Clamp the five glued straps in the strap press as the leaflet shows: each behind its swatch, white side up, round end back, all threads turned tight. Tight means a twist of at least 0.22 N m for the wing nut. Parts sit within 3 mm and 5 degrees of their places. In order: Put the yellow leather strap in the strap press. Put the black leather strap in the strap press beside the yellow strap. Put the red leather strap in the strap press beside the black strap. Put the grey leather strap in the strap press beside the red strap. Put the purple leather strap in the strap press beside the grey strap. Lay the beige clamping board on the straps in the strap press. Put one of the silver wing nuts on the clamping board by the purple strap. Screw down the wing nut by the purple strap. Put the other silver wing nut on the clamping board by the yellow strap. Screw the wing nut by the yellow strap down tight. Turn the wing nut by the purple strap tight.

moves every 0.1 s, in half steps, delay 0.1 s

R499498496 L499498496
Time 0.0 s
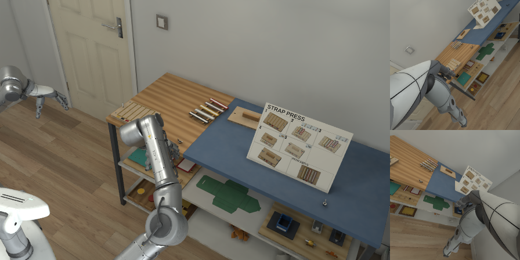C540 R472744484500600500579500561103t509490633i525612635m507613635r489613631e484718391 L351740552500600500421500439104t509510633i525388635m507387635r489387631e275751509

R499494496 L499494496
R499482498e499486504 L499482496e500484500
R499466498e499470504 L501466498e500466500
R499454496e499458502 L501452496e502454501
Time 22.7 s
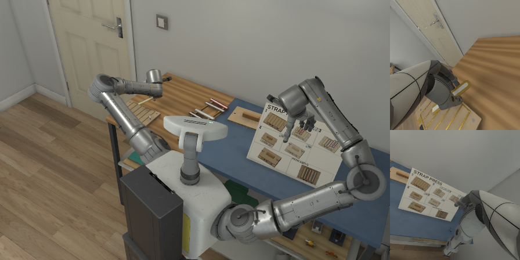C540 R601716496499600499578501563103t509490633i525612635m507613635r489613631e627691411 L444791657507599508557502418023t515469634i525429635m507430635r490456569e405715561

L382520505502450500500
L395532504502456500500
L427542501502468500500
L457544499502482502500
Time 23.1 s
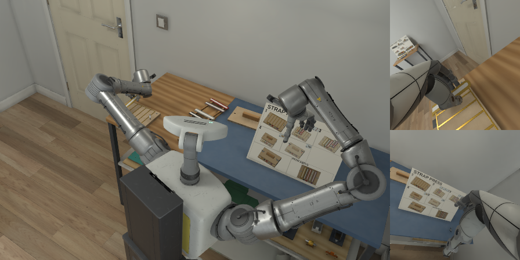C540 R601716496499600500578501563103t509490633i525612635m507613635r489613631e627691411 L420797659505599511581502442023t515469634i525429635m507430635r490456569e405715561

L484528499500492502500
L495510497
hold
hold
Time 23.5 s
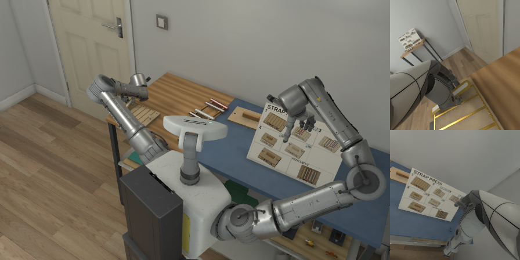C540 R601716496499600499578501563103t509490633i525612635m507613635r489613631e627691411 L417802659504599511585502447023t515469634i525429635m507430635r490456569e406717562

L499508496502504500500
L499518494502508500500
L499522494
L499518496
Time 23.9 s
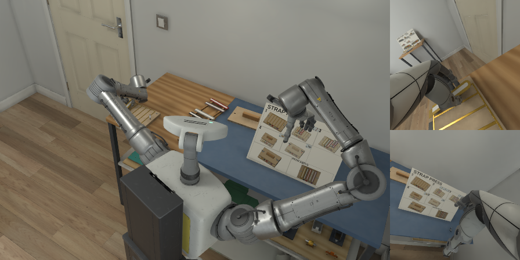C540 R601716496499600499578501563103t509490633i525612635m507613635r489613631e627691411 L417805659505599512583503444023t515469634i525429635m507430635r490456569e405717562

L501510496
hold
hold
L500498498
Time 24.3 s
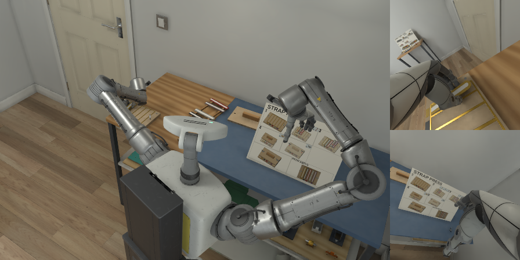C540 R601716496499600499578501563103t509490633i525612635m507613635r489613631e627691411 L417807658505599512583503444023t515469634i525429635m507430635r490456569e406717562

L500498498500502500500
hold
L500498498500504500500r500500499
Lt500499500i500501500m500501500r500500499
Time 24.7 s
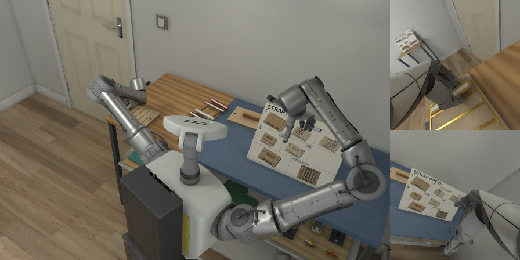C540 R601716496499600499578501563103t509490633i525612635m507613635r489613631e627691411 L417807658505599512582503443023t515469634i525429635m507430635r490456569e406717562

Lt500501500i500499500m500499500r500500501
L502496498r500500501
Lt500501500i500499500m500499500
Lt500501500i500498500m500498500
Lt500502500m500498500
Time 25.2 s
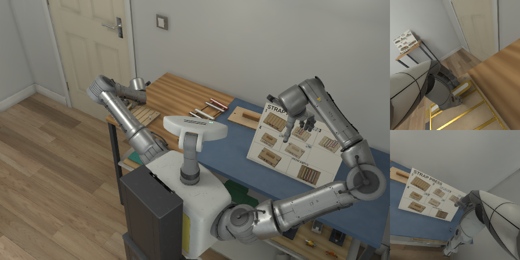C540 R601716496499600499578501563103t509490633i525612635m507613635r489613631e627691411 L417807659505599512581503442025t515470634i525428635m507429635r490456569e406717562

Lt500502500i500499500m500498500r500500501
Lt500502500
Lr500500501
Lr500500501
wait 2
L500476498
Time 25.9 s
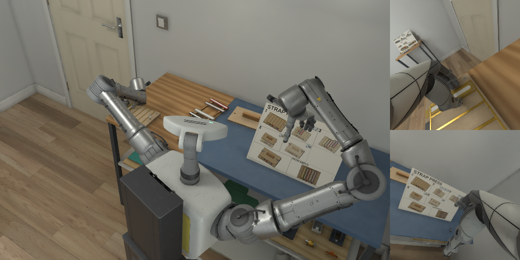C540 R601716496499600499578501563103t509490633i525612635m507613635r489613631e627691411 L417807659505599512581503442030t515472634i525426635m507426635r490457571e406717562

L503454497500502500500
L519438494500510500500
L541436489498520502500
L574448484498538502500e488488484
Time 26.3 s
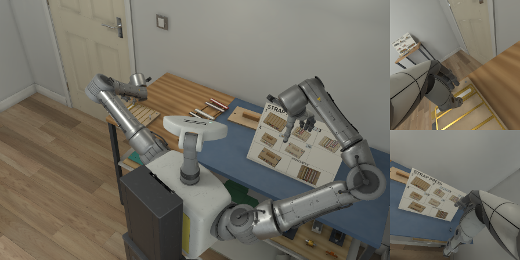C540 R601716496499600499578501563103t509490633i525612635m507613635r489613631e627691411 L421797658505599511577503436030t515472634i525426635m507426635r490456571e404713559

L604460480498552502500
L622476478497560503500
L624488476497562503500
L626494475497562503500
